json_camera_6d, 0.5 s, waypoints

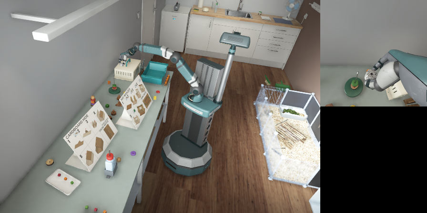R -359 -398 2121, -33 88 34, -70 -47 53, 15, tips 15 26 124, 15 66 125, 7 45 63. Base. Camera 2074, 8 -80 -60
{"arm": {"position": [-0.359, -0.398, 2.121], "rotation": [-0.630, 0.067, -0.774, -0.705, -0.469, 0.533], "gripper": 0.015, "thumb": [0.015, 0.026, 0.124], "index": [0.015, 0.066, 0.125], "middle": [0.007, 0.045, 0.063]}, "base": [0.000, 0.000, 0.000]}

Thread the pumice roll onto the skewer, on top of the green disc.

{"arm": {"position": [-0.414, -0.359, 2.165], "rotation": [-0.624, 0.071, -0.779, -0.712, -0.463, 0.528], "gripper": 0.000, "thumb": [0.016, 0.039, 0.121], "index": [0.018, 0.054, 0.122], "middle": [0.007, 0.045, 0.062]}, "base": [0.000, 0.000, 0.000]}
